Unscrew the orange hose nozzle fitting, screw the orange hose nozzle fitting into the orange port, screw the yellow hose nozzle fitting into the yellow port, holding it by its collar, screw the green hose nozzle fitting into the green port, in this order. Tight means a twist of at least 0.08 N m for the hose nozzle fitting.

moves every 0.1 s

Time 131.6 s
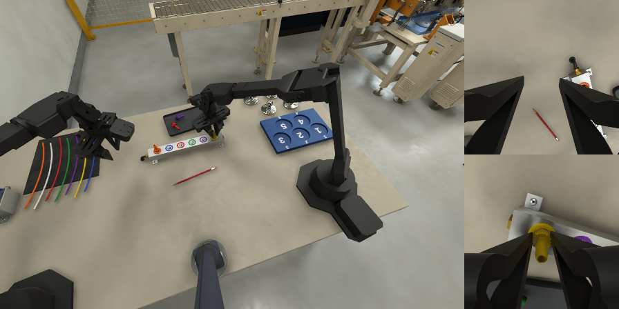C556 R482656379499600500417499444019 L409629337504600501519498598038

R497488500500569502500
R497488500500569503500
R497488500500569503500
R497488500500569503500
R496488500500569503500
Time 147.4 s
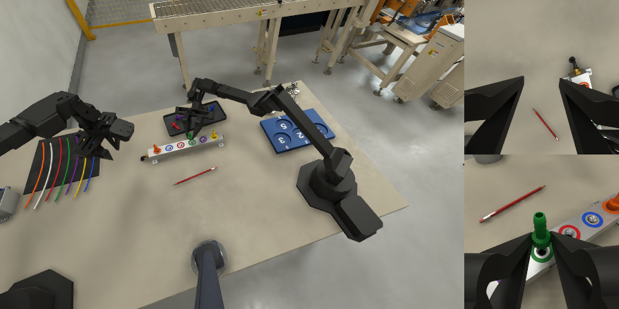C556 R459650372481557420402499522019 L409629337504600502519498598038

R499504501
hold
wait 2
R499497501
R499499502501500502500
R499501502
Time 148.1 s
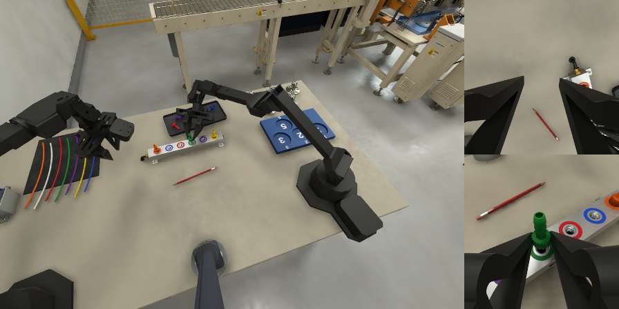C556 R459652372481557420402499522019 L409629337504600502519498598038

R499502502
R500502502
R500502502501501500500
R500501502
R500500502
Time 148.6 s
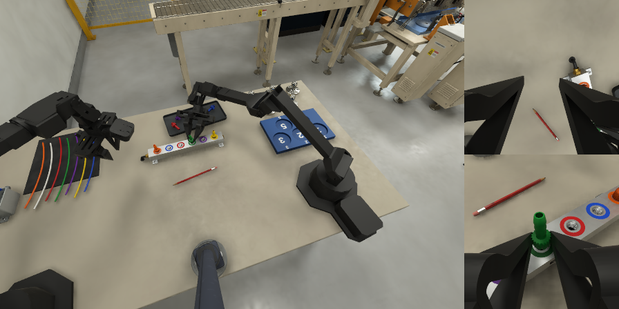C556 R459655372481558421403499522019 L409629337504600502519498598038

hold
hold
R497488501501500503500
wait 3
R498488501501500503524
hold
hold
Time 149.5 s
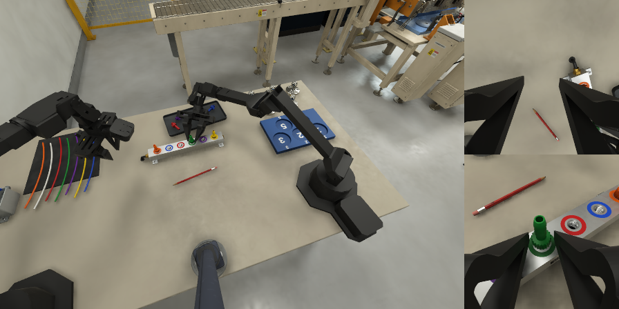C556 R460655372481558420403499522031 L409629337504600502519498598038

hold
hold
R498488502501500502500
R498488503
R498483503
R497476504502500503500
